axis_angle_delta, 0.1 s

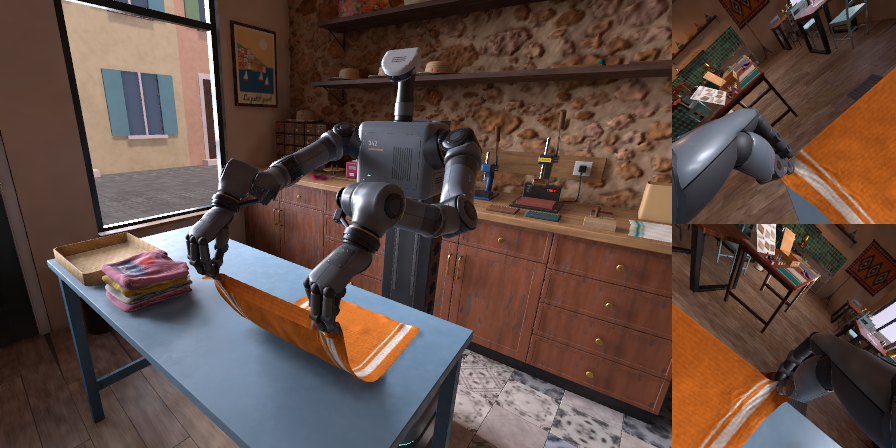R 772 -64 231, 1 2 -100, 100 10 1, 0, tips 14 42 124, 24 55 125, 6 55 126, -13 49 121. L 763 253 229, 1 -2 -100, -99 11 -2, 0, tips 15 -36 124, 24 -50 125, 6 -50 126, -13 -48 121. Base. Camera 1161 581 562, -75 -59 -30, -62 79 2

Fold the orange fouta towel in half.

right position: 0.0 -0.1 -0.1; rotation: -0.86 0.51 0.00 0.1; gripper: 0.0; thumb: 0.7 3.5 -1.8; index: -0.2 -1.9 -0.9; middle: 0.0 -1.4 -0.6; ring: 0.0 0.0 0.0
left position: 0.0 0.1 -0.1; rotation: 0.06 1.00 -0.04 0.1; thumb: 0.6 -3.7 -1.8; index: -0.2 2.2 -1.1; middle: 0.0 1.4 -0.8; ring: 0.0 0.0 0.0
base: 0.0 0.0 0.0
